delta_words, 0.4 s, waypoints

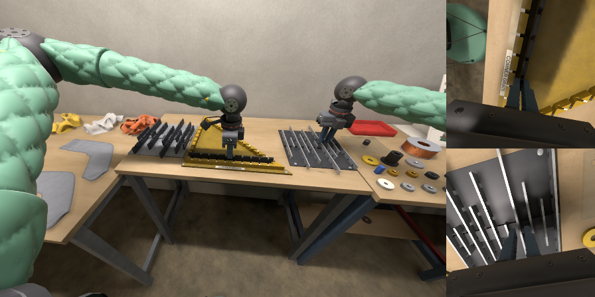R 433 374 520, 1 100 0, 99 -1 -11, 16. L 25 372 424, 0 100 0, 11 0 99, 6. Base. Head 6 39. Camera 414, 0 63 78, 100 0 0

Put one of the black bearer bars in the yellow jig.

R left 1 up 1 tipaway 0 L left 1 down 6 tipaway 0 close 6 B500500500 E495499
